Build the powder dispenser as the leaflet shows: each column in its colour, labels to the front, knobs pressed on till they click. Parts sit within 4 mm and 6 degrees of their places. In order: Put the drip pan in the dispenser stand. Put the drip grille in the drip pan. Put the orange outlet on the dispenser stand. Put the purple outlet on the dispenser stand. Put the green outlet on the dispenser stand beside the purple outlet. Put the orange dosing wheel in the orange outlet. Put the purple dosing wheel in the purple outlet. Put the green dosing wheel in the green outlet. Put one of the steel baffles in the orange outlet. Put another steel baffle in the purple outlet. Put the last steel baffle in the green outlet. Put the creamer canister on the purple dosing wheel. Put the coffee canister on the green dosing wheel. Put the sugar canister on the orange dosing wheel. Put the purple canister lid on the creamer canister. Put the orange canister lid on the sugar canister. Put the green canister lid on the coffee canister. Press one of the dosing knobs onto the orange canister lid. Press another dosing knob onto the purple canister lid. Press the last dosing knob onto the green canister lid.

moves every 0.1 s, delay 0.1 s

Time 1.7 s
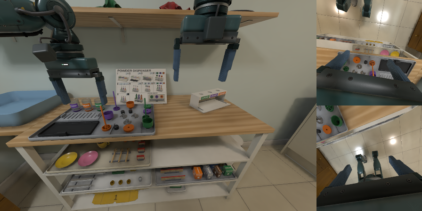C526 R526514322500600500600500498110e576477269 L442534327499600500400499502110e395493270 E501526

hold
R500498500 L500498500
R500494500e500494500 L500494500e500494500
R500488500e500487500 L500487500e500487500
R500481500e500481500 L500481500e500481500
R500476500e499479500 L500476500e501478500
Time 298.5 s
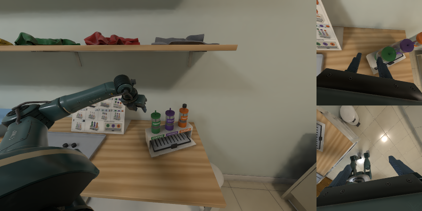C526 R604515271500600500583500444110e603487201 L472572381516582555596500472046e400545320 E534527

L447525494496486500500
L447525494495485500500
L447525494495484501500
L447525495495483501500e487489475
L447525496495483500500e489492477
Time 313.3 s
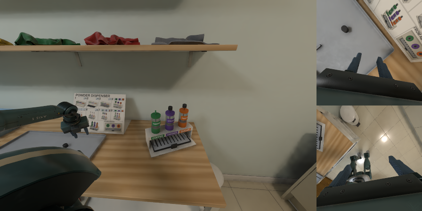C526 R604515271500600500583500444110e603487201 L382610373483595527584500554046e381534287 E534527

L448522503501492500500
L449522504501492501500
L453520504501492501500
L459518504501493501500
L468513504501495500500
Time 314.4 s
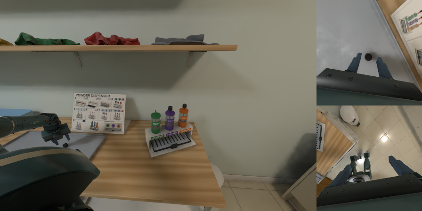C526 R604515271500600500583500444110e603487201 L348625375476594525573501568046e385541298 E534527

hold
hold
L501501500
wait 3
L500511500
L500522500
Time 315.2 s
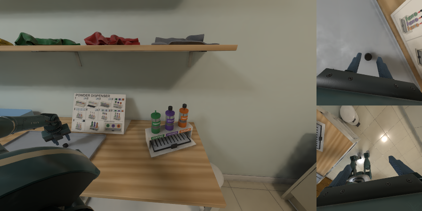C526 R604515271500600500583500444110e603487201 L348625375476594525573501568046e385541298 E534527

L500523500
L499517500501499499500
L499509500
L500504500500500500500
hold
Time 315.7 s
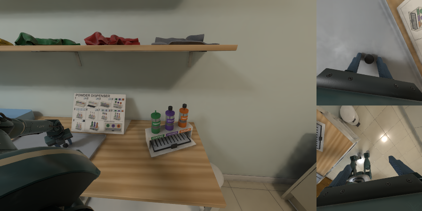C526 R604515271500600500583500444110e603487201 L348634375477594525573499569046e387543302 E534527

L500500500500500500468
hold
hold
hold
hold
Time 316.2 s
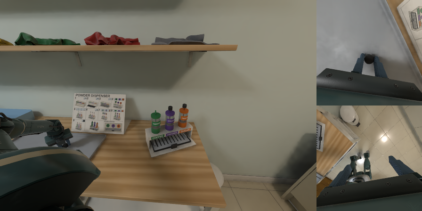C526 R604515271500600500583500444110e603487201 L348634375477594525573500569026e387543303 E534527

hold
L500499500
L500495500
L500489499
L500483499
L500479500
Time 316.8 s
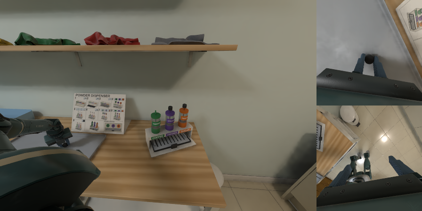C526 R604515271500600500583500444110e603487200 L348632375477594525573500569025e386542301 E534527

L500483500
L500491500
L500497500e498502497
hold
hold
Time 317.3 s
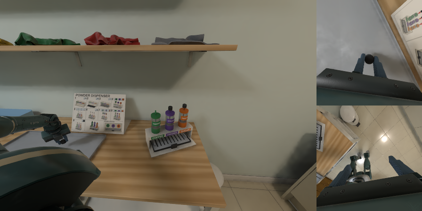C526 R604515271500600500583500444110e603487201 L348625375477594525573500569025e385540298 E534527

hold
L512495507500504500500
L525489514500507500500
L537484516499510500500
L545481515500512500500
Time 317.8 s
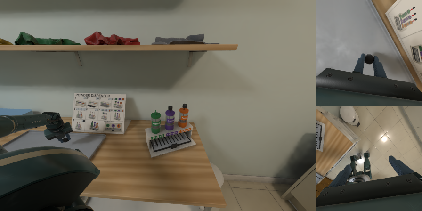C526 R604514271500600500583500444110e603487201 L353623378478594526576500565025e385540297 E534527

L549480512500513500500
L551480509500513500500e497500495
L552480507500513500500
L552480506500513500500
L552480503500513500500
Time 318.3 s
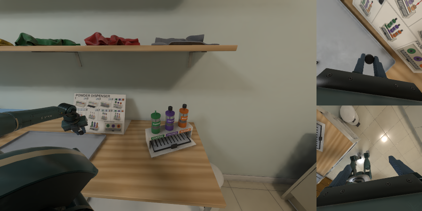C526 R604515271500600500583500445110e603487200 L378613384484594531589500546025e383540295 E534527

L552480502500513500500
L552480501500513500500
L552481501499513499500
L552481500499513499500
L552480499500513500500
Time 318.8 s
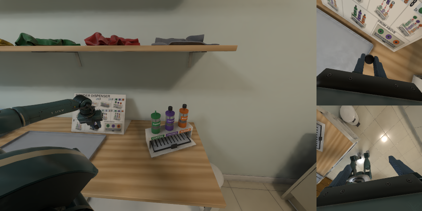C526 R604515271500600500583500444110e603487200 L406603385491594533597500524025e384539297 E534527

L553480498500513500500
L552480497500513500500
L552480497500512500500
L551480497500509500500
L551480496500505499500
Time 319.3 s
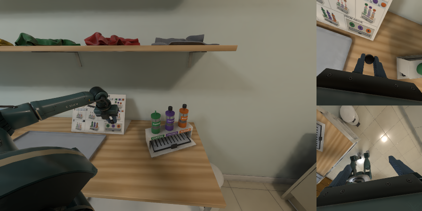C526 R604515271500600500583500444110e603487200 L433592384499594534600501501025e388541305 E534527

L551480496
L551480495
L551481495
L551481495
Re499500500 L551480495e535499531
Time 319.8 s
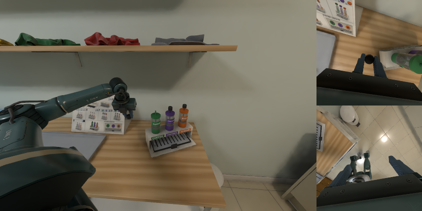C526 R604515271500600500583500444110e603487200 L460582382501594534600500497025e399544319 E534527

L551481495e537497529
L550482494e539496528
L547485494e539495522
L541487495
L531491496
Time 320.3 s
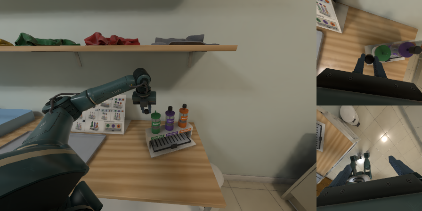C526 R604515271500600500583500445110e603487200 L486572379501594534600500497025e418543333 E534527

L521494497
L511496499
hold
L500500500
hold
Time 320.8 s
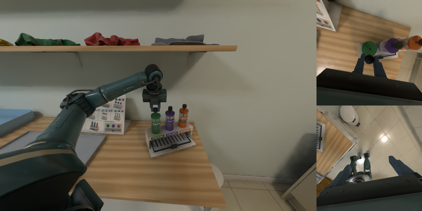C526 R604515271500600500583500444110e603487200 L496569378501594535600500497025e427542337 E534527

hold
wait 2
L500501510499500501500
L500502519
L501504519
L501505512
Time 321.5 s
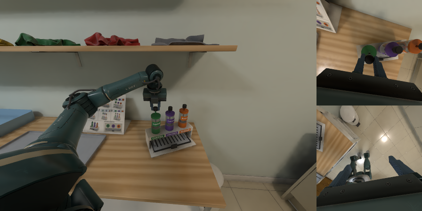C526 R604515271500600500583500444110e603487200 L496570382501594533600500497025e428542338 E534527

L500506505
L500507501
L500507500
L500507500
L500507500
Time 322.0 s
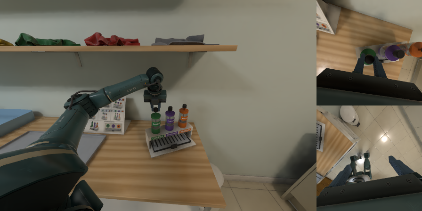C526 R604515271500600500583500444110e603487200 L496573384501594534600500497025e429543338 E534527

L500507500
hold
L500504500
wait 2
L500507500
L500510500
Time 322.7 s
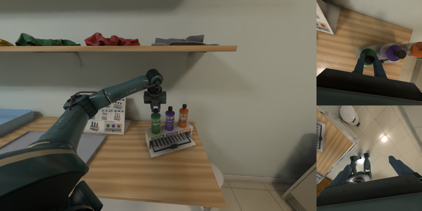C526 R604515271500600500583500444110e603487201 L496574385501594534600500497025e428544338 E534527

L500513500
L500515501
hold
L500515500
hold
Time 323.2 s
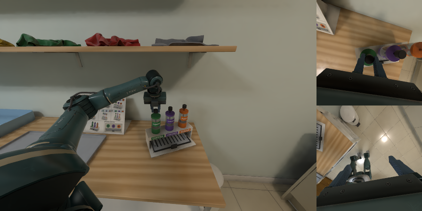C526 R604515271500600500583500444110e603487201 L496575385501593536600500497025e428544338 E534527

hold
L500508500
L500502500498500501515
L500501500
hold
L500498499
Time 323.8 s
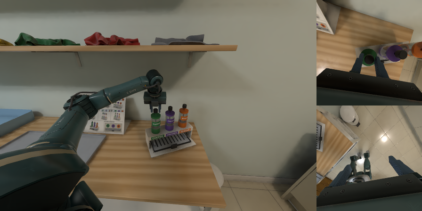C526 R604515271500600500583500444110e603487200 L496575384500594534600501497037e428544338 E534527

L500497499
L500489496
L499480491
L496479482
L492484474
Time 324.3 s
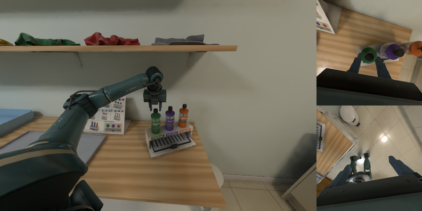C526 R604515271500600500583500444110e603487200 L496570383500594534600501497040e428542338 E534527

L487486464
L484485456501500500500
L484485455e477491489
L486486459e482487490
L489489468e486489492
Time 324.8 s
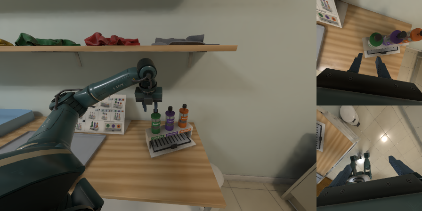C526 R604515271500600500583500444110e603487200 L489562364501593536600500497040e420539334 E534527

L492493478e491495495
L496497489
hold
L500500500
hold
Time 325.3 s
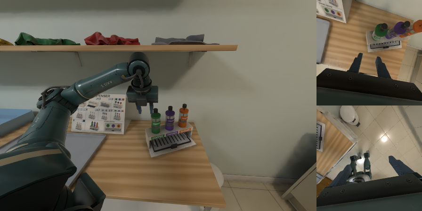C526 R604515271500600500583500444110e603487200 L486558354501594535600500497040e416536332 E534527

hold
hold
hold
hold
hold
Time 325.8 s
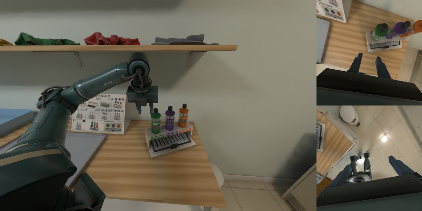C526 R604515271500600500583500444110e603487200 L486558354501594535600500497040e416536332 E534527

hold
hold
hold
hold
hold
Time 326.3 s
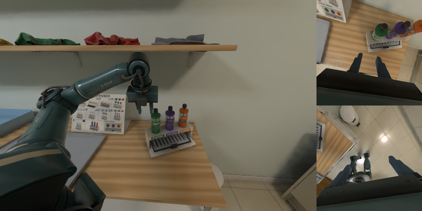C526 R604515271500600500583500444110e603487200 L486558354501594535600500497040e416536332 E534527

done
